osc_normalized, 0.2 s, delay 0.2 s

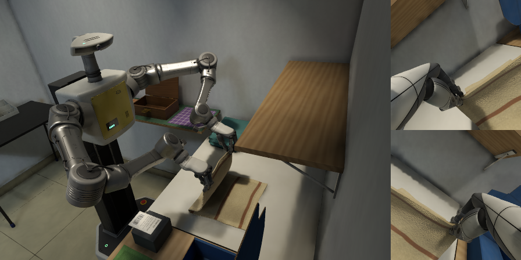R 636 -89 178, 21 0 -98, 98 0 21, 0, tips 17 42 134, 26 53 136, 3 51 135, -11 50 131. L 637 162 177, 21 0 -98, -98 0 -21, 0, tips 17 -41 135, 25 -56 136, 7 -56 136, -11 -51 131. Base. Camera 1005 -755 904, -44 74 -52, 88 46 -10

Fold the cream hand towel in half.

[-0.008, 0.000, 0.005, 0.000, 0.000, 0.000, 1.00, 0.000, 0.000, 0.000, 0.000, 0.000, 0.000, 0.000, 0.000, 0.000, 0.000, 0.000, 0.000, -0.008, 0.000, 0.005, 0.000, 0.000, 0.000, 1.00, 0.000, 0.000, 0.000, 0.000, 0.000, 0.000, 0.000, 0.000, 0.000, 0.000, 0.000, 0.000, -0.003, 0.000, 0.000]
